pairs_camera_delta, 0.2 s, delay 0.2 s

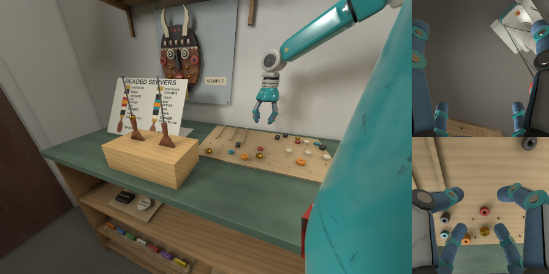R 243 -76 577, 0 91 42, 35 39 -85, 53, tips 0 -33 123, 33 0 123, 0 33 123, -33 0 123. L -390 -172 -42, 0 90 44, 66 -33 67, 126, tips 0 73 123, 73 0 123, 0 -73 123, -73 0 123. Base. Head -49 26. Camera 1101, 0 -90 -44

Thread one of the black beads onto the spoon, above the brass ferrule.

R: position x=+72 y=+29 z=+37 rotation rx=+0.2 ry=+18.8 rz=+9.1 grip=-1 thumb thumb_x=+0 thumb_y=+0 thumb_z=+0 index index_x=+0 index_y=+0 index_z=+0 middle middle_x=+0 middle_y=+0 middle_z=+0 ring ring_x=+0 ring_y=+0 ring_z=+0 | L: position x=+0 y=+0 z=+0 | base forward=+0 left=+0 turn_left=+0.0
